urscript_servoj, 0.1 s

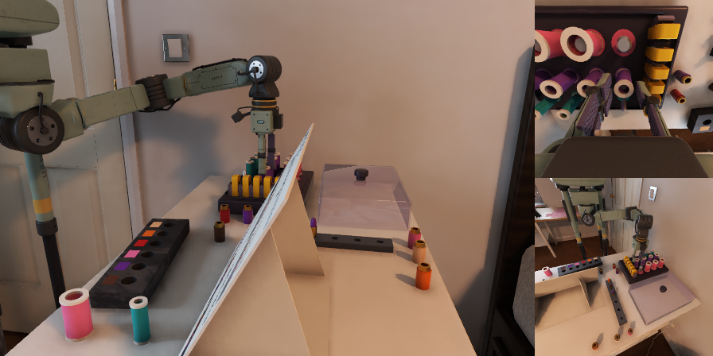R joints -69 99 80 89 -99 -100 -21, 728 219 108, 0 -1 -100, -2 -100 1, 39. Torso joints 590. Base. Camera 925 -797 377, -18 94 -28, 98 18 -1
servoj([-1.2021, 1.7201, 1.4032, 1.5544, -1.7252, -1.7390, -0.3587])
rq_move(172)
set_torso([0.590])
set_base([0.000, 0.000, 0.0000])

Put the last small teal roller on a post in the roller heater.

servoj([-1.1847, 1.7687, 1.3595, 1.5236, -1.7681, -1.7867, -0.3621])
set_torso([0.592])
